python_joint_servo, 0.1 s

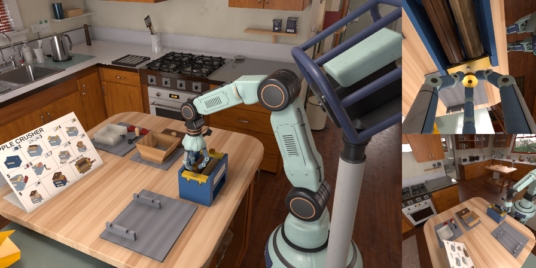R joints 25 11 105 3 59 -144, 402 -183 1108, 1 0 -100, -47 88 0, 24, tips 0 -18 146, 19 11 146, -17 10 146. Torso joints 307. Base. Camera 194 823 1845, 15 -85 -50, -99 -17 -1
arm.servo_j([0.437, 0.187, 1.838, 0.053, 1.027, -2.518])
arm.gripper.move(0.024)
arm.move_thumb(0.000, -0.018, 0.146)
arm.move_index(0.019, 0.011, 0.146)
arm.move_middle(-0.017, 0.010, 0.146)
torso.move(0.307)
base.move(0.000, 0.000, 0.000)

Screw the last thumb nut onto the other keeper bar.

arm.servo_j([0.441, 0.189, 1.851, 0.054, 1.012, -2.559])
arm.gripper.move(0.009)
arm.move_thumb(0.000, -0.010, 0.143)
arm.move_index(0.010, 0.006, 0.142)
arm.move_middle(-0.007, 0.004, 0.141)
